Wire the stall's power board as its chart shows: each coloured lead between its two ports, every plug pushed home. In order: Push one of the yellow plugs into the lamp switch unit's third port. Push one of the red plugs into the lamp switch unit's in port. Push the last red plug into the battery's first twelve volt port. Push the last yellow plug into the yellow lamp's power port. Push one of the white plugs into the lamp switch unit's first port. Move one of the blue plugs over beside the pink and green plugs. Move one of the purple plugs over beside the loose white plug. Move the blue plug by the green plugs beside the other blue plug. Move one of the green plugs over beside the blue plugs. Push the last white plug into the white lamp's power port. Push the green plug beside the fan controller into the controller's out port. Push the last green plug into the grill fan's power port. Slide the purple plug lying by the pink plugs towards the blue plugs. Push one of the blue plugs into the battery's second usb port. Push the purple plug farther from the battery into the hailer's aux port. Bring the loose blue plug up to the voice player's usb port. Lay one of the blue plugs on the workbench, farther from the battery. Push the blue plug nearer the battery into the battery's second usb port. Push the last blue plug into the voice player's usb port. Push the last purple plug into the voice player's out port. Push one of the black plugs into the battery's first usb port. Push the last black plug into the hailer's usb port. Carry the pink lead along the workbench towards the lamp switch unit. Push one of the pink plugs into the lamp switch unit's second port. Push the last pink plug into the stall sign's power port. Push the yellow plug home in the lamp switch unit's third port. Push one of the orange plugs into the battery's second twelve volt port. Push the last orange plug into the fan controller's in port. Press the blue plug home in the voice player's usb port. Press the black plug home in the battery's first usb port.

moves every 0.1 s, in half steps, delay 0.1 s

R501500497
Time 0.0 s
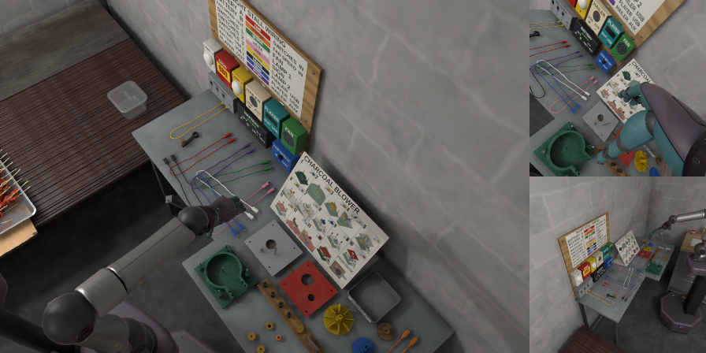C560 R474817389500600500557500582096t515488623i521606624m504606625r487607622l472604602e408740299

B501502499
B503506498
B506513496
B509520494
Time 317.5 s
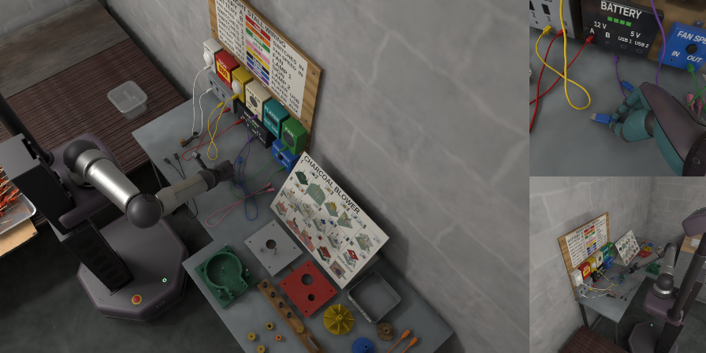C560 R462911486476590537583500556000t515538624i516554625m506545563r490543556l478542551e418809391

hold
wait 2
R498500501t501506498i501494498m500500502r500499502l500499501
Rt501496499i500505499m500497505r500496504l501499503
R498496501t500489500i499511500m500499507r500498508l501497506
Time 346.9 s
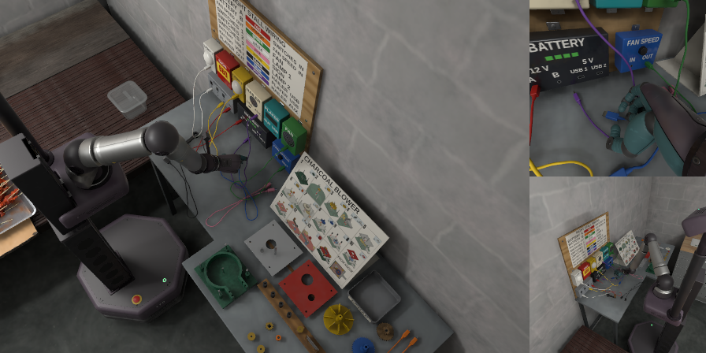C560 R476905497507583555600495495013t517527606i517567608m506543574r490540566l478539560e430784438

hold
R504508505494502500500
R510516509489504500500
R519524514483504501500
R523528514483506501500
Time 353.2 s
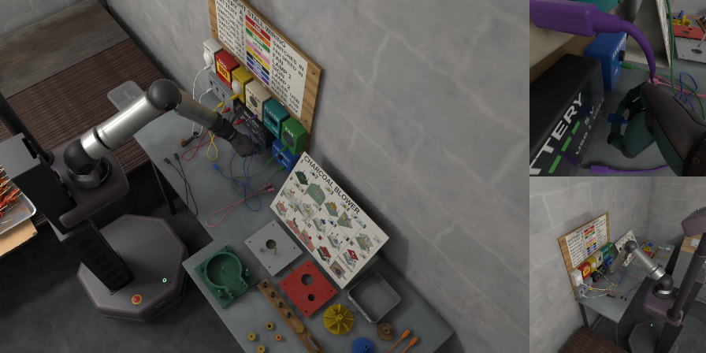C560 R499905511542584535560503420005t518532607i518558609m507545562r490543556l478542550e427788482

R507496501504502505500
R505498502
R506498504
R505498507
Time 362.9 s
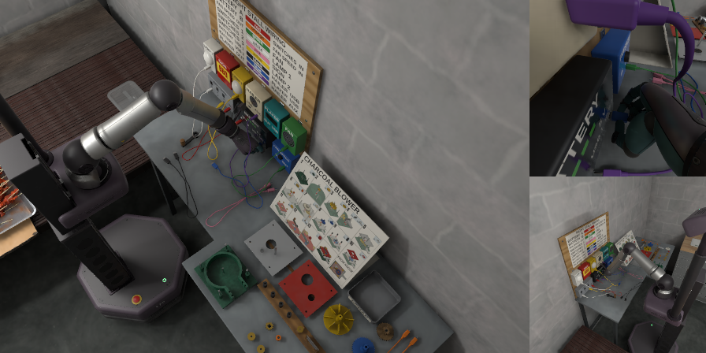C560 R502906514546582533557500418002t514537604i518562608m507545562r490543556l478541551e427792485

hold
R505496511
hold
R507496512
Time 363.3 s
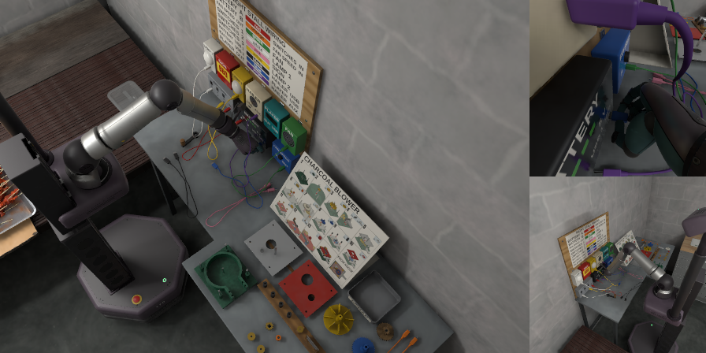C560 R502906514546582532557500418002t514537604i518562608m507545562r490543556l478541551e427791485

R508496514
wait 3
R503494512
R499494509
R500494511
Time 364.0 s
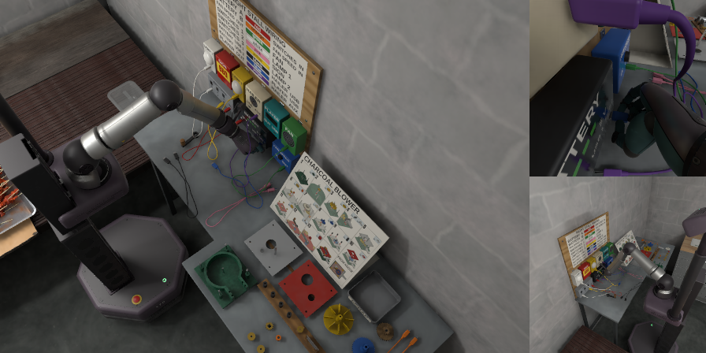C560 R502906514546582532557500418002t514537604i518562608m507545562r490543556l478541551e427792485

R501496513
R502496516
R505496517
R506496519
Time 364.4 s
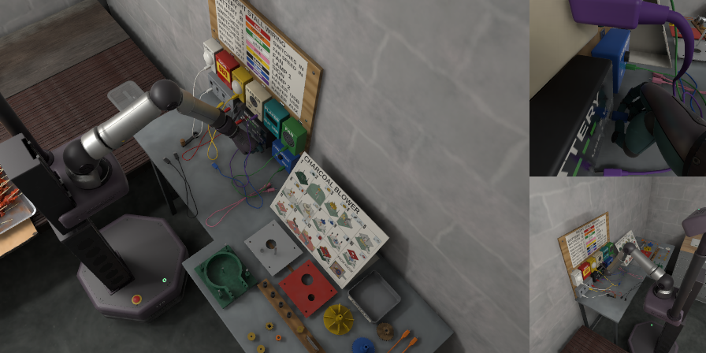C560 R502906514547582532557500418002t514537604i518562608m507545562r490543556l478541551e427791485

R508494520
hold
hold
hold
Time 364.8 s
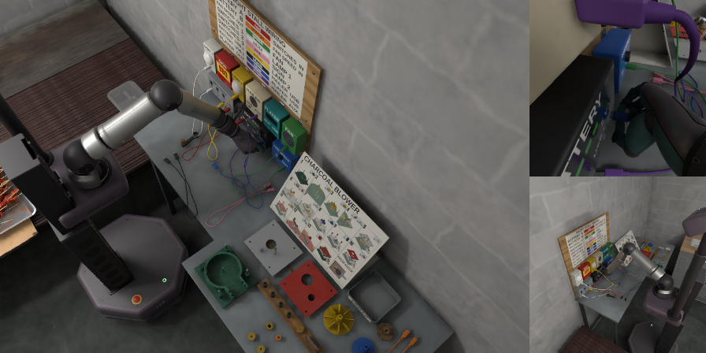C560 R503906515546583532557500418001t513537604i518562608m507545562r490543556l478541551e427792485

R505494517
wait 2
R500492515
R496490512
R497490514
R498490516
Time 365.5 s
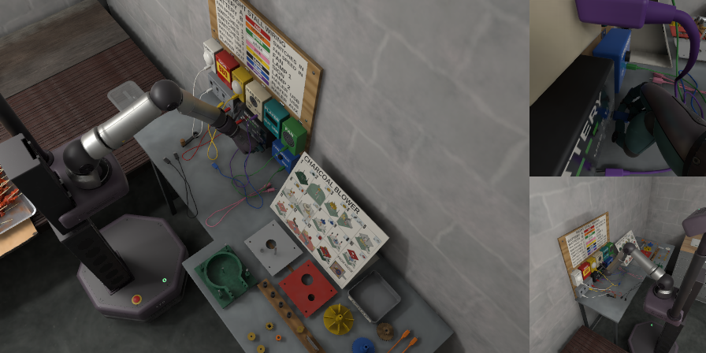C560 R503906515547582532557500418001t513538604i518563608m507545562r490543556l478541551e427792485

R499490518
R501490519
R502492521
R504492520
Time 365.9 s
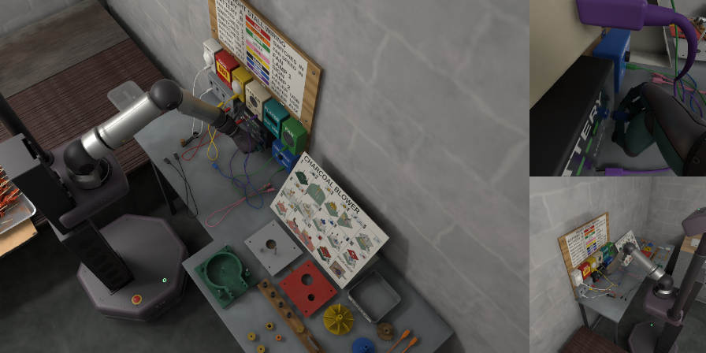C560 R502906515546583532557500418001t514538605i518563609m507545562r490543556l478541551e427791485

hold
R504492520
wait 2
R502494516t506516491i505479487m500499501r500500501
R501494513t505506498i503488493m500499505r500499504l500500501
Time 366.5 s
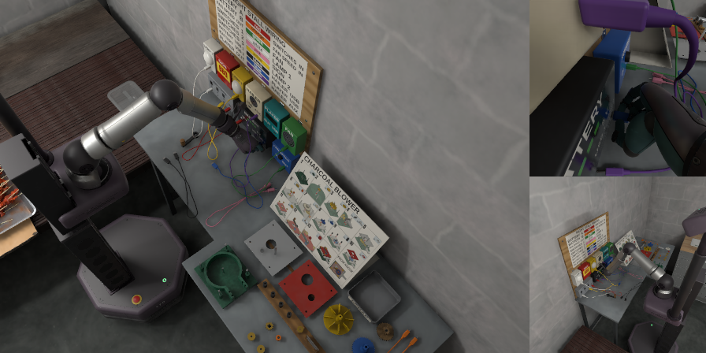C560 R502906515547583532556500417001t514538604i517563609m507545562r490543556l478541551e427792486

R502496510t504494502i501500498m500499508r500498508l501498506
R500496506t503490502i500504499m499501508r500499505l501498507
R498498501t502488502i499504499m500500503r500499503
R493500494t500493500m500500503r500500503l500500503
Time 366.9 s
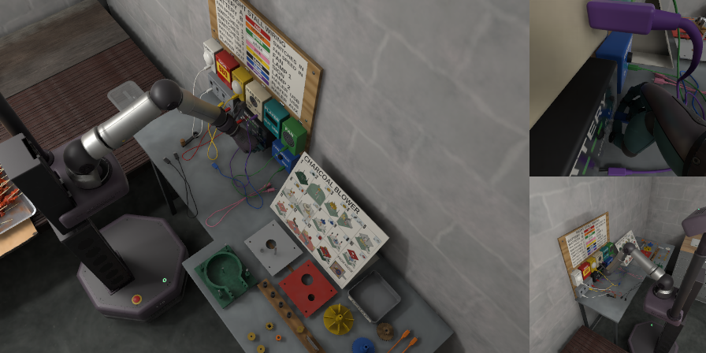C560 R503905516547582533557500418007t517533606i518566608m506544570r490541562l479539556e427792486

R489502485t500498500m500500504r500500502
R482504477500498500500m500500504r500500502
R478504472m500499504r500500502
R478502472i500499500m500499501
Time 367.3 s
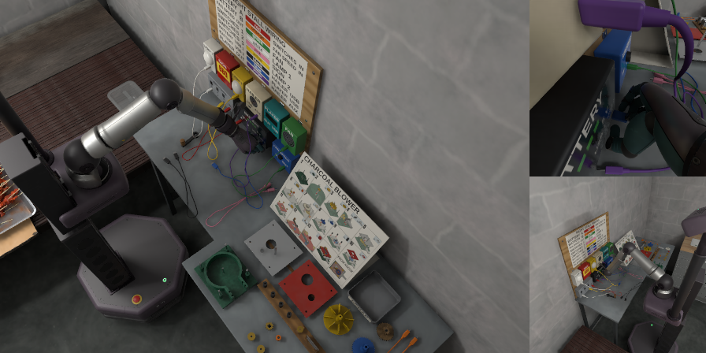C560 R502906515546582533558500418015t518526607i517568608m506544574r490541565l479539559e426791485

R483502479500498500500r500500501
Rm500500499
Rm500500499
hold
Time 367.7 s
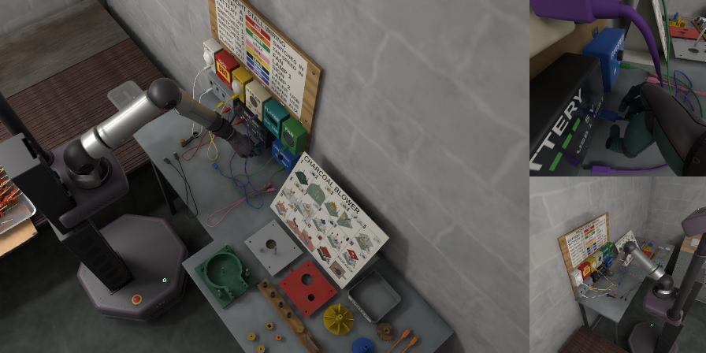C560 R499906511546582533559500419014t518526607i517567608m506543575r490541566l479539559e426789484

R499498498
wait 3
R497500499t500505500i501495500
hold
R498502501i501495500
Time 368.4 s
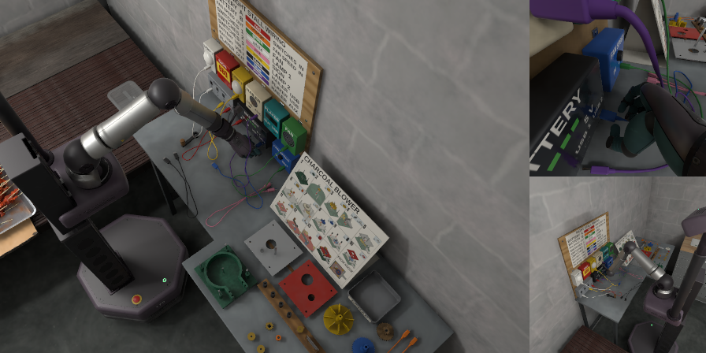C560 R499906511546582533559500419010t518529607i518564608m506543575r490541566l479539559e426789484

Ri500495500
Rt500501500i500495500
R499498498t500502500i500495500
Rt500503500i500501500
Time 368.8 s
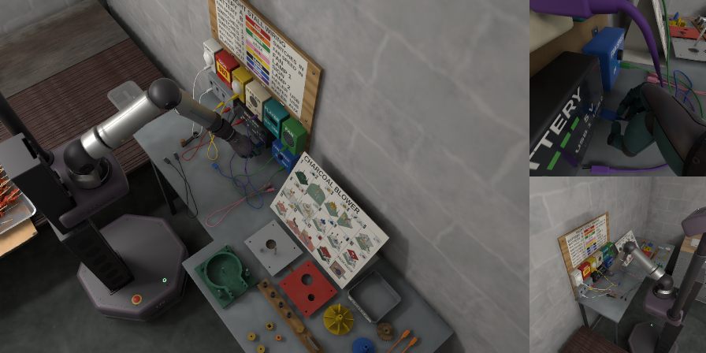C560 R499907511546582533559500419004t518532607i518559608m506543574r490541566l479539559e426789484

Rt500504499
Rt500499499i500498499
Rt500501498i501495498m500500498r500500499l500500499
R500498500m500500497r500500497l501500497
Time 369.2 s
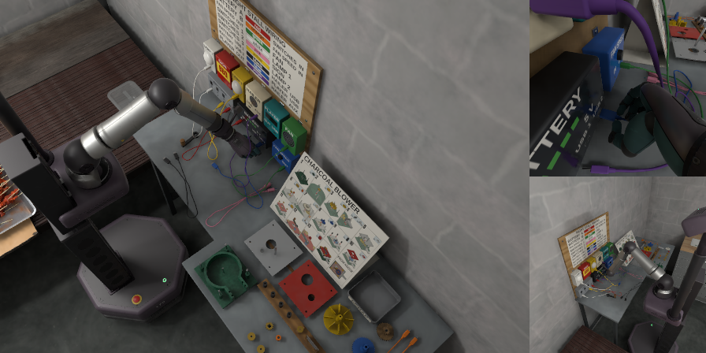C560 R499906511546582533559500419002t517534606i518560608m506543574r490541566l479539559e426789484

R501498502m500500497
R503498503m500500497r500500497l501500497
R504498505i501495498m500500497r500500497
R505496507t501503499m500500497r500500497l500500498
